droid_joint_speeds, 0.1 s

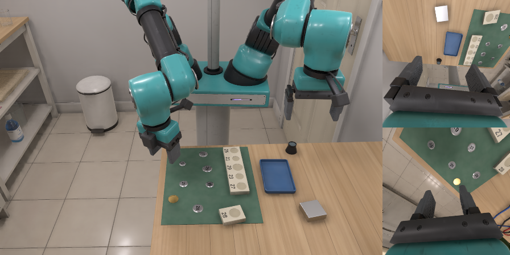R joints -16 48 80 -14 62 55, 696 -102 135, -10 9 -99, 50 87 3, 53. L joints -10 35 82 -21 69 19, 682 249 259, 0 0 -100, 0 -100 0, 94. Camera 1335 43 692, -80 -9 -60, -9 100 -3

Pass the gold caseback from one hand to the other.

[0.04, 0.31, -0.34, 0.16, 0.00, 0.58, 0.47, 0.01, 0.01, -0.01, 0.00, 0.00, -0.01, 0.00]
